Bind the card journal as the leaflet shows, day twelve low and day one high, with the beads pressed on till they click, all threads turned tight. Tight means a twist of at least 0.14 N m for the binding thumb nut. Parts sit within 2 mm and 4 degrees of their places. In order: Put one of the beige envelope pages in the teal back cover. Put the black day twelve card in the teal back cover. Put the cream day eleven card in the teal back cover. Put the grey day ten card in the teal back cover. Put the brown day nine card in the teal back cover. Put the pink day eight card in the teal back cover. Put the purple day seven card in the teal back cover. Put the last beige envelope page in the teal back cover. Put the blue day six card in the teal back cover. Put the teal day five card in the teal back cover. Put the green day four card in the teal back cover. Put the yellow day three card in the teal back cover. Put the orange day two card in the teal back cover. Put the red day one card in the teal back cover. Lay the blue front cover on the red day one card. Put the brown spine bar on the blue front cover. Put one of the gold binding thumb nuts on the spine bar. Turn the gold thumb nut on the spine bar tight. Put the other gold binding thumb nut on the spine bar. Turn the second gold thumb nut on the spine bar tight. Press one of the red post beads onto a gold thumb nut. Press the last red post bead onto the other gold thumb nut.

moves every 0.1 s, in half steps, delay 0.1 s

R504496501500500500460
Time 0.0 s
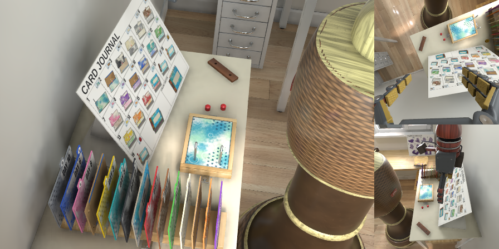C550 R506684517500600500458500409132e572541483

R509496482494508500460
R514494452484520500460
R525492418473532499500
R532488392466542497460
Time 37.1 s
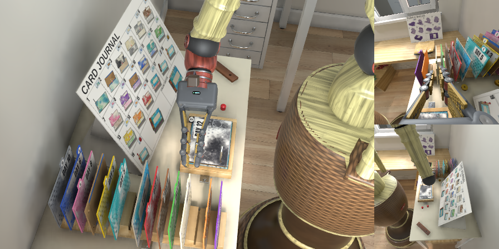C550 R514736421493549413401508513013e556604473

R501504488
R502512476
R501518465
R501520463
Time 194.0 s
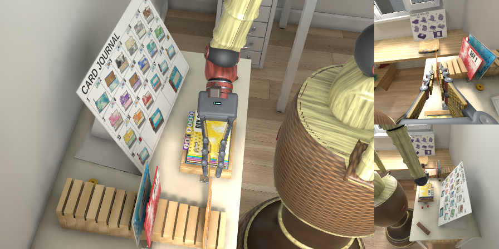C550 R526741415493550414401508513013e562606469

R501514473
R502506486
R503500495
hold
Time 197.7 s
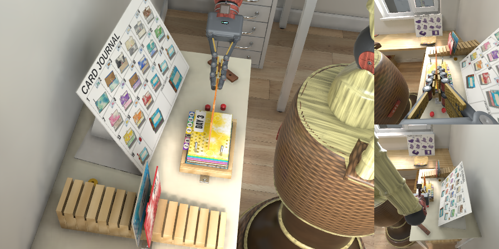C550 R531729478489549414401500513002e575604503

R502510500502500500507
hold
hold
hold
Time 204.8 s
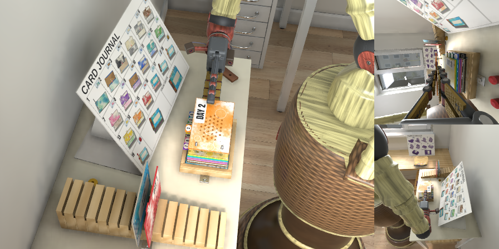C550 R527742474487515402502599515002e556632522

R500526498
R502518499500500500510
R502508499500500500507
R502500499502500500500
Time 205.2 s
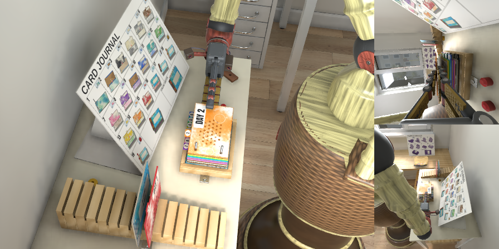C550 R527747474487515402502599515002e555636523

hold
hold
hold
hold
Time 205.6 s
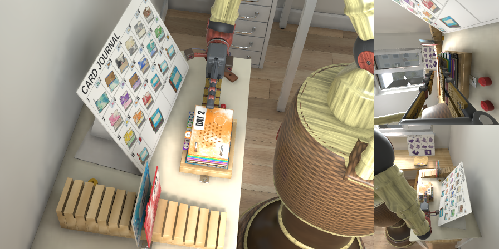C550 R527747474487515402502599515013e555636523

hold
R503498513
R504498526
R506496541
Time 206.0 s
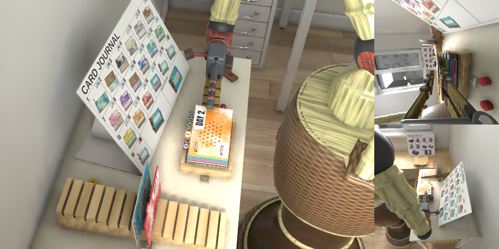C550 R528748476487516402502599516013e556636525

R506492541500500502500
R493480511506496516500
R474464471514492535500
R458446438520488551500
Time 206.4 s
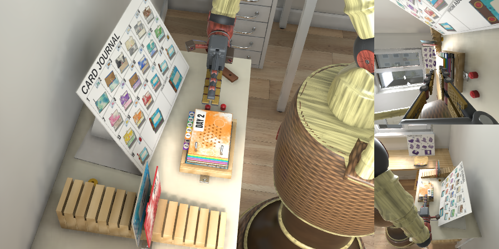C550 R527745481488517402494598518013e557632523

R452440422524484560500
R446442412524480566500
R446452406524478566500
R445464399522476566500
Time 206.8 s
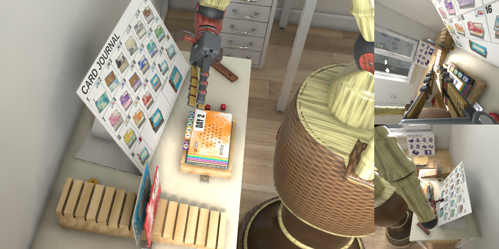C550 R516734464490529405451582530013e556616503

R446472395524474566500
R445482393524472568500
R447490393524470568500
R453500401521468561500
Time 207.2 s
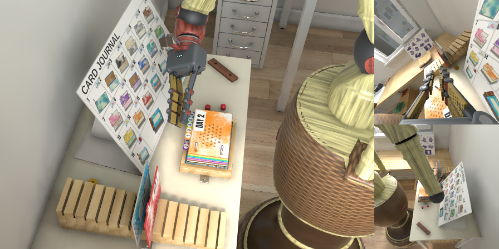C550 R504730442492541409414544528013e555608484

R461508411520472553500
R474512433513480538500
R486512457507488522500
R494506482503496511500
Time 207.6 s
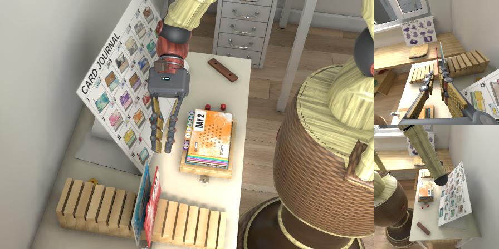C550 R496732425493549413401510514013e553608473

hold
hold
hold
hold
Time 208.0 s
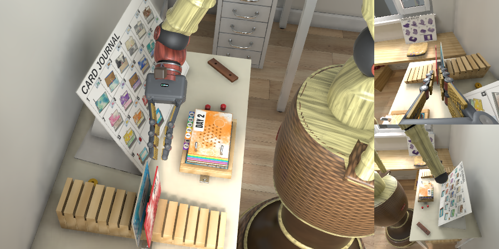C550 R496732423492550414401507513013e553608472

hold
R503498503
hold
hold
hold
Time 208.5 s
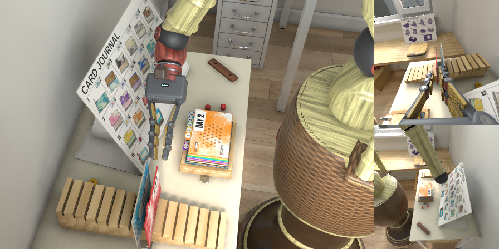C550 R496733424492550414401507513013e553608473

R503504488
R501510473
R501518463
R500518461
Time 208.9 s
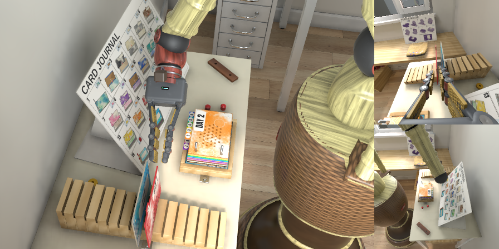C550 R495735420492550414401507513013e551610470

R501514471
R500504485
R501498496
hold
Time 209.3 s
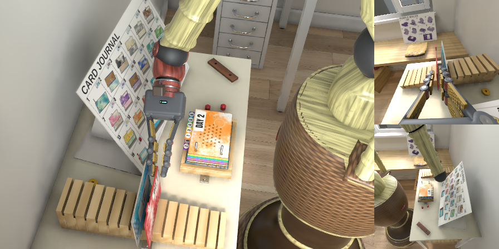C550 R495738415492550414401507513013e550611468

hold
R502496500500500500487
hold
hold
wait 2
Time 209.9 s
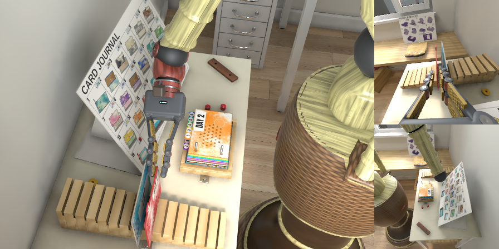C550 R495738415492550414401507513010e550611468

hold
hold
hold
hold
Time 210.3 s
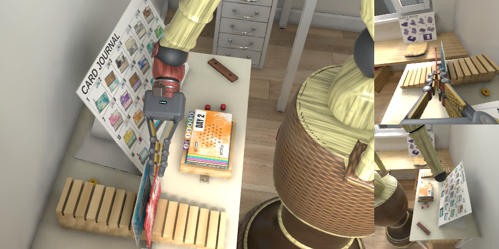C550 R495738415492550414401507513002e550611468

hold
hold
R504478509
R507458520
R518440542500500500500
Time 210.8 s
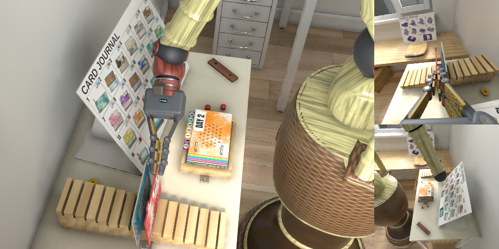C550 R495734416492550414401507513002e553608469

R530436561
R541438581500498502500
R550446593499498504500
R557458599499498504500
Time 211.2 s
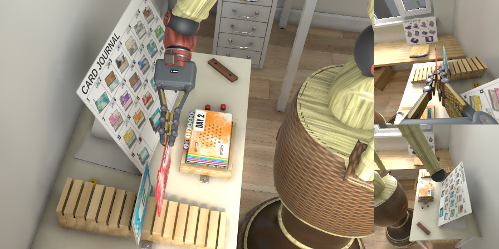C550 R503722432491550414401505514002e564600476

R561468602500498502500
R562476605500498502500
R564486605500498502500
R563498601501498502500
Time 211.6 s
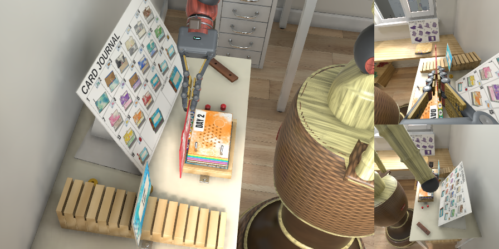C550 R516717454489549414401503514002e573596485

R560512596501498502500
R554528588
R548542578500498502500
R538546559501498502500
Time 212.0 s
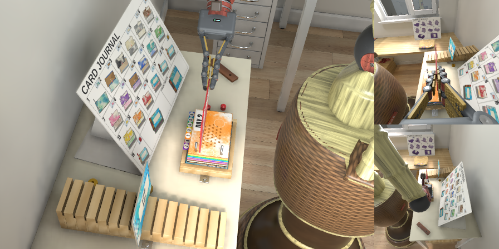C550 R527723472489549414401501514002e576599497

R528542542501498502500
R515530522
R506520508502500500510
R504510499502500500507
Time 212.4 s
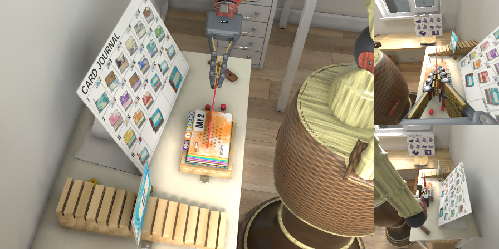C550 R530730479488549414401500513002e574604503

hold
hold
hold
R500498500
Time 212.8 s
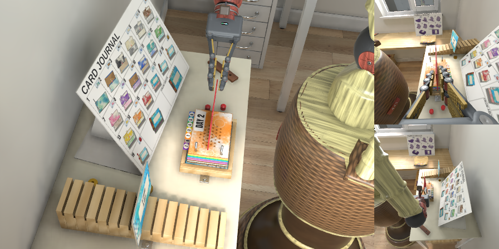C550 R531730478489550414401500513014e574604503

R500498500498500500500
R502506500483500502500
R502514500466500504500
R501524502451500506500
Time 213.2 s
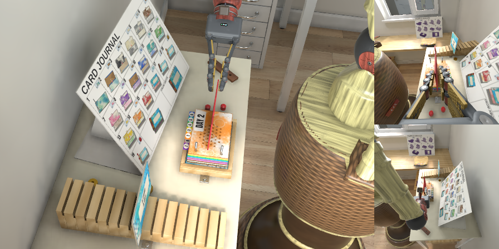C550 R531732478488539409401500513013e570611509

R501526504444500508500
R503522503450502508500
R504516499462502505500
R503508497477502502500
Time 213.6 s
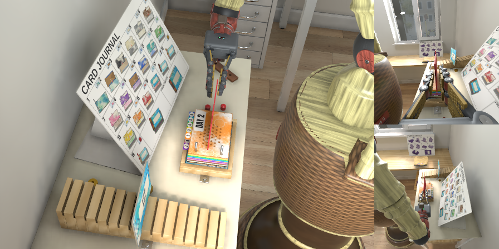C550 R530737480487506401401500513013e562634523

R503504497487500503487
hold
R501498496498500500500
hold
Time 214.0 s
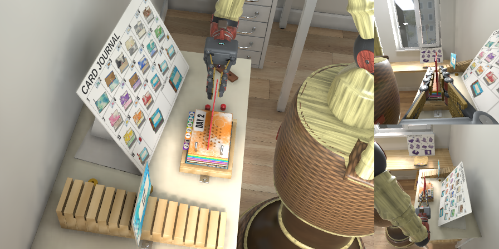C550 R531738480487500401401500513009e560638525

hold
hold
hold
hold
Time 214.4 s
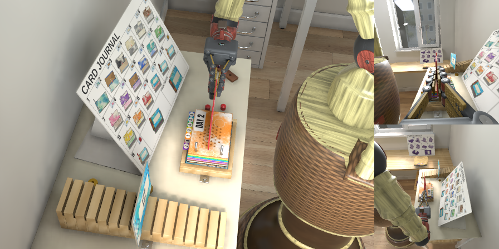C550 R531738480487500401401500513002e560638525

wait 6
R500492498499500487500
R499486498499500471500
R499486498499502448500
R497490497498502427500
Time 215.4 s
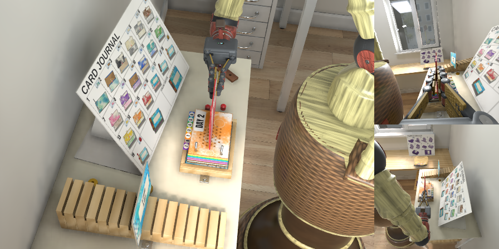C550 R530736479487501401402514513002e560635524

R497494497498504413500
R496496499499504409500
R496496499499508409500
R497496497497508408500
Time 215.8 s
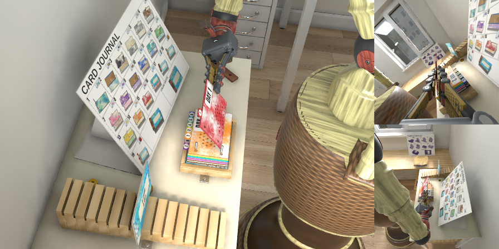C550 R529736479487508401429569514002e560631524

R497496497496510410500
R497496495497510415500
R497500489499508430500
R497502481500506451500
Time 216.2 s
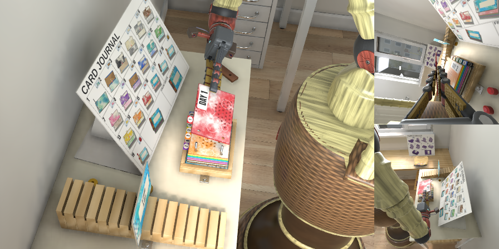C550 R528736479487513402485598515002e559627522

R496504474500504475500
R498504477500502492500
R500502485
R501498494
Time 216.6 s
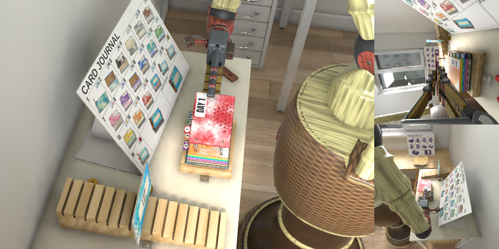C550 R527737474487515402501599515002e558627520

hold
hold
R502498499
R502498499
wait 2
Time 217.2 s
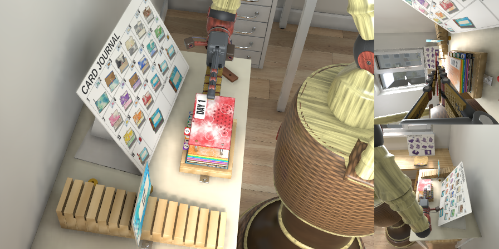C550 R527737474487515402501599515002e558626520

hold
R502500500
R504504501500502500500
R504510501
R502514500
R500516500
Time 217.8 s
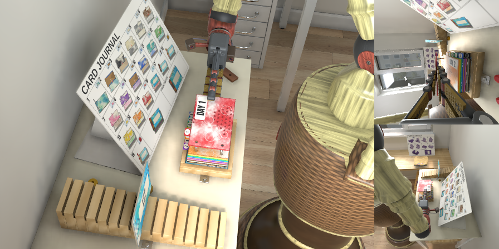C550 R527739474487515402502599515002e557629521

R500514498
R502508499
R502500499
Re502508492
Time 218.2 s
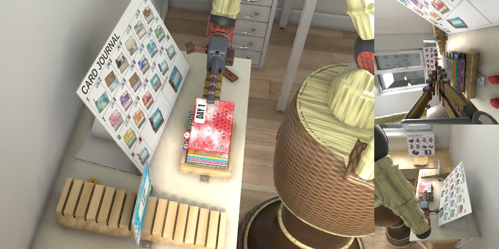C550 R527742474487515402502599515002e557631522

hold
hold
R502512499
R502524499
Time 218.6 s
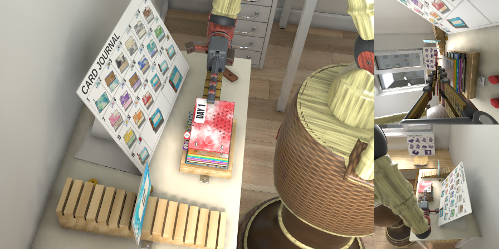C550 R527743474487516402501599516002e557631522

R502524499
R500514498500500500510
R500506498500500500507
R502500499
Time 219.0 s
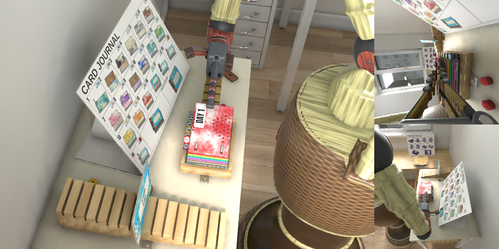C550 R527747474487515402502599515002e555635523

hold
hold
hold
hold
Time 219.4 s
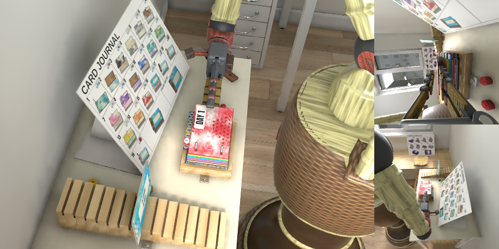C550 R528747474487515402502599515013e555635523

hold
R503496513
R504496526
R506496541
R504494540501500502500
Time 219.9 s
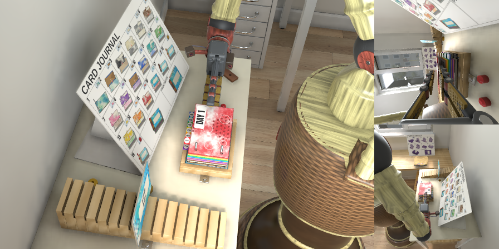C550 R528747478487515402502599515013e557636526

R493480511507496514500
R476460471513492530500
R458442438519488548500
R448434421522484559500
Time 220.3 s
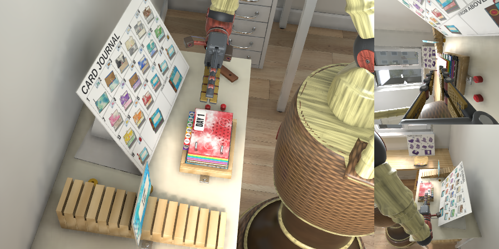C550 R525741478488519403487597521013e557627519

R442438413525480564500
R437446407526478567500
R434458405526476569500
R432470402523472570500
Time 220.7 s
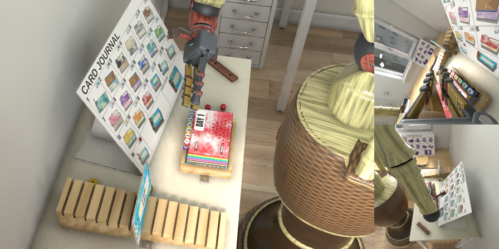C550 R512730459490532406442575532013e556612498

R431482400523470570500
R431492400524468568500
R436500403521470561500
R446506412519472554500
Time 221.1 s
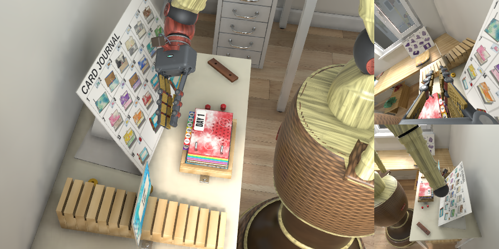C550 R497727438493544410408532523013e554607480

R465510435513480538500
R480510458507490522500
R492506482503496511500
R499500496501500504500
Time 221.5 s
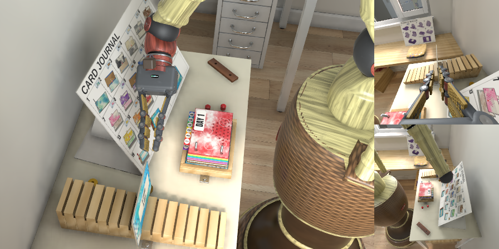C550 R490730425493549413401508513013e552608473

hold
hold
hold
hold
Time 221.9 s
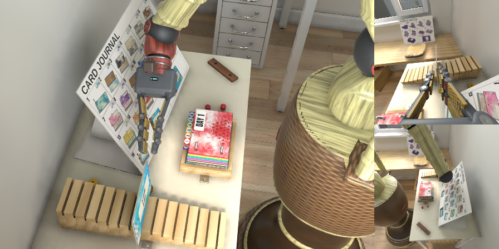C550 R490730425492550413401508513013e552608473

hold
R503496503
hold
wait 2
R501502490
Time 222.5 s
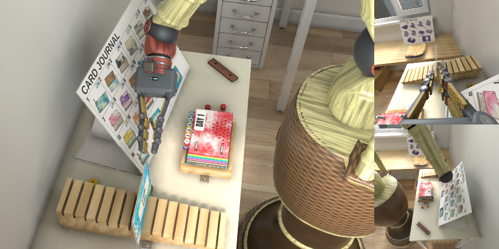C550 R490730426492550413401508513013e552608473

R502508478
R500516467
R499518463
R501514471
